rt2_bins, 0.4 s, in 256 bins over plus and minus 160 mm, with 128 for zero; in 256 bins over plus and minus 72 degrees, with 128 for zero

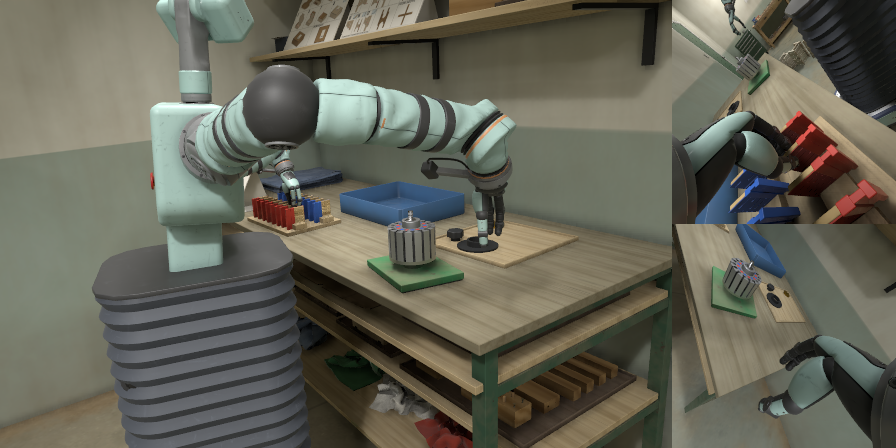R 440 -419 1025, 0 1 -100, 71 70 0, 52, tips 13 7 105, 17 72 105, 4 72 105. L 305 516 899, 0 0 -100, -31 95 0, 2, tips 13 -31 104, 18 -46 105, 3 -46 105. Base. Camera -17 -1131 1286, 26 93 -27, 95 -29 -8

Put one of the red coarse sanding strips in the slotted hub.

0 128 128 128 128 128 128 88 128 128 128 128 128 128 128 128 128 128 128 139 128 128 128 255 128 128 128 128 129 128 128 128 128 128 128 128
